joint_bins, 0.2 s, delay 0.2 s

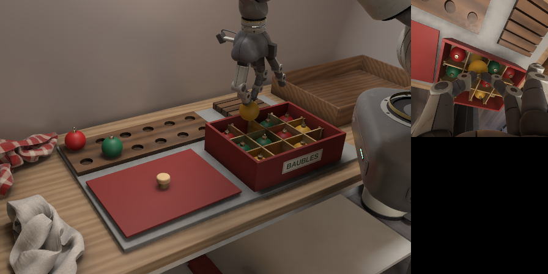R joints -7 47 -64 120 40 55 14, 377 -338 168, -4 -7 -100, -46 -88 8, 8, tips 0 -18 175, 30 110 169, 0 14 178, -30 110 168. Torso joints 816. Base. Camera 308 712 628, 15 -86 -49, -98 -19 3

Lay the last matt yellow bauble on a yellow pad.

131 130 132 128 133 125 127 0 128 128 128 128 128 128 128 128 128 128 128 128 128 128 128 128
